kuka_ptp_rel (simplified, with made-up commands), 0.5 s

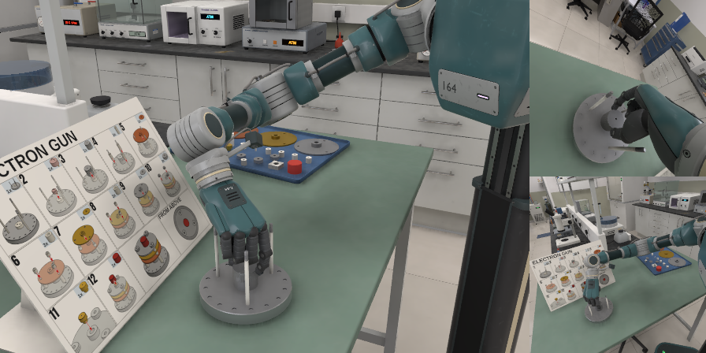R joints 57 27 -61 81 91 -76 -59, 531 6 61, 0 1 -100, -20 98 1, 19, tips 7 22 125, 25 68 126, 7 45 69, -10 42 62, -21 41 56. Torso joints 752. Base. Camera 805 635 523, -40 -82 -41, -90 44 -1

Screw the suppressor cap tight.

PTP_REL {A1 0.00, A2 -0.02, A3 0.01, A4 -0.06, A5 0.01, A6 -0.01, A7 -0.04}
GRIP(21.9)
SET_thumb({thumb_x -0.9, thumb_y -21.9, thumb_z 2.8})
SET_index({index_x -6.5, index_y 22.5, index_z 5.3})
